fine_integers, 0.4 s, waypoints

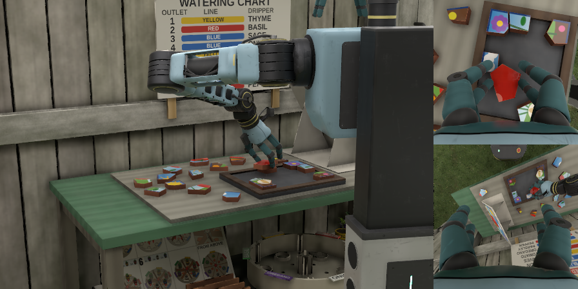R 442 -37 504, 0 0 -100, 0 100 0, 112, tips 19 -66 131, 19 66 131, -19 66 131, -19 -66 131. L 482 156 82, 27 -47 -84, -87 -49 -1, 40, tips 19 28 131, 19 -28 131, -19 -30 131, -19 30 131. Base. Camera -1264 549 545, 96 -13 -23, -14 -99 -1
44244,-3652,50422,-3,-31397,37,11170,1857,-6586,13115,1857,6569,13121,-1857,6569,13121,-1857,-6570,13121,48164,15573,8186,23978,-13980,7078,3983,1856,2791,13110,1857,-2811,13114,-1857,-3012,13122,-1857,3044,13145,0,0,0

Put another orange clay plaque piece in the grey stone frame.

44242,-3680,50421,-3,-31404,21,11170,1857,-6583,13116,1857,6567,13123,-1857,6567,13123,-1857,-6567,13122,45221,9528,7425,21156,-17075,6285,3976,1856,2803,13112,1857,-2831,13119,-1857,-1812,12822,-1857,1705,12815,10,-22,-3
